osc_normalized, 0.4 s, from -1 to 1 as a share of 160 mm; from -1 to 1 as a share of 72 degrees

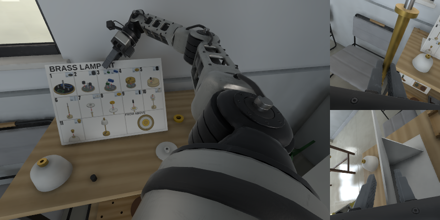R 495 -458 1050, 33 70 -64, 51 -70 -50, 34. L 437 192 1019, 74 -52 -42, -57 -82 0, 11. Base. Head -65 38. Camera 77 -78 1243, 33 -71 -62, -91 -42 0

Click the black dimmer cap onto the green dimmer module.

[0.059, -0.078, 0.183, -0.012, -0.001, 0.001, 0.39, 0.000, 0.000, 0.000, 0.000, 0.000, 0.000, 1.00, 0.000, 0.000, 0.000, 0.000, 0.000]
